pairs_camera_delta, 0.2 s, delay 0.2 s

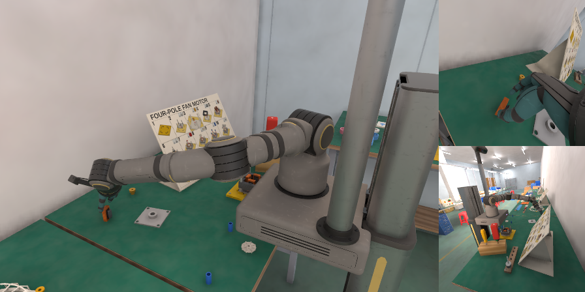R -345 177 886, -37 82 43, 16 -39 90, 25, tips 13 13 104, 12 65 105, 5 36 62. Base. Camera 577, 1 -92 -40

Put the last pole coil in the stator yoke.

position x=-2 y=+14 z=+9 rotation rx=-0.1 ry=-0.1 rz=+0.0 grip=-1 thumb thumb_x=-1 thumb_y=+0 thumb_z=+0 index index_x=+0 index_y=+0 index_z=+0 middle middle_x=+0 middle_y=+0 middle_z=+0 | base forward=+0 left=+0 turn_left=+0.0
